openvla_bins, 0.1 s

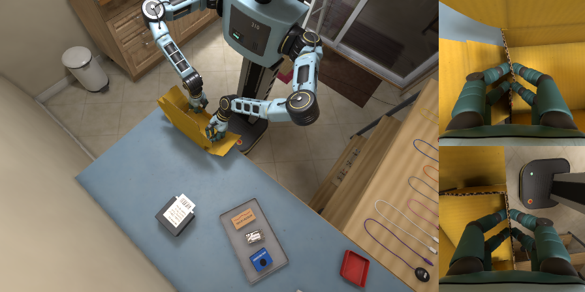R -103 -201 1070, 4 31 95, 70 -69 19, 0, tips 18 -11 130, 19 2 128, -19 4 130, -19 -8 129. L -35 -42 1012, -36 64 68, -71 -67 24, 0, tips 18 6 130, 19 -8 130, -19 -10 131, -19 6 130. Base. Camera 963, 3 -38 -93

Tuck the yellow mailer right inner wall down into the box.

128 128 128 128 128 128 0 128 128 128 128 128 128 128 128 128 128 128 128 128 128 128 128 128 128 0 128 128 128 128 127 129 128 130 127 128 126 128 128 128 128
